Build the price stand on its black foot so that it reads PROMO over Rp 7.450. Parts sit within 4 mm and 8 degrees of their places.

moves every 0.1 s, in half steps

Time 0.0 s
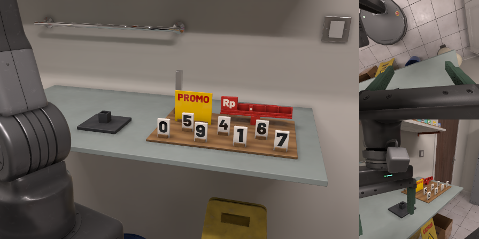C520 R358546479500600500414500552110e415457413

R502500500500500500460
R513500506500496500460
R533500514500488500460
R558500527500480500500
R582500541500470500460
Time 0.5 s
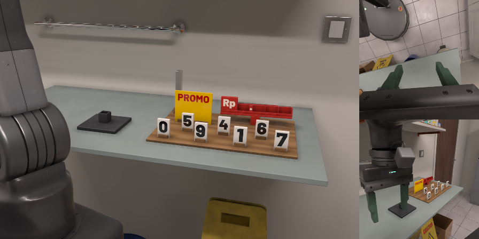C520 R366546483500600500409500541070e417456413

R595502548500466500478
R600502550500464500500
R602502549500464500500
R602502549502464500500
R602502549502464498500
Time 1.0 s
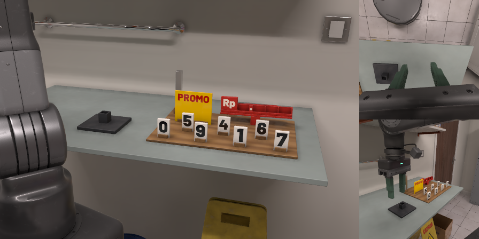C520 R393547497499600500400499508048e423456416

R599502548500462498500
R600502550500462500500
R600502550502464500500
R600502550502464498500
R599502548502464498500
